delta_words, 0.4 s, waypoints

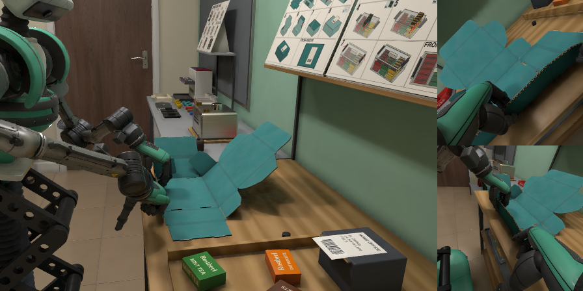R -181 416 815, -34 90 27, 53 -5 84, 71, tips 15 -12 123, 16 104 124, 6 43 74, -10 40 66, -21 39 59. L -166 429 1031, 2 100 0, -100 2 -5, 0, tips 16 -40 123, 21 -54 124, 4 -51 125, -13 -48 121, -28 -50 109. Base. Camera 459, 1 28 96, 100 -3 0

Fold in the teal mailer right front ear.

R right 51 up 7 away 16 tipaway 0 close 1t500500500i500501499m500500500r500500500l500500500 L down 4 away 1 tipaway 0t503473487i499513494m501509495r501503498l500499500 B500500500
